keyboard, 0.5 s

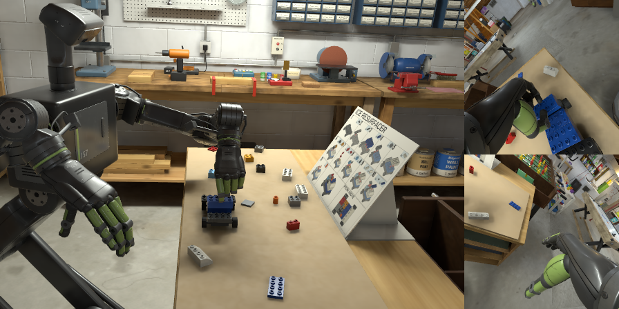R -212 375 622, 0 100 0, 97 0 -24, 96, tips 15 -12 123, 21 106 124, 4 106 125, -13 107 122, -28 104 102. L -6 472 987, 0 100 1, -4 -1 100, 8, tips 18 -30 107, 18 -61 109, 7 -45 63, -10 -43 56, -22 -42 51. Base. Camera 563, 2 33 94, 100 -5 0

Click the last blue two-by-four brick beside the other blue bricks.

L> x8 thumb 0 -1 -1 index 1 1 -1
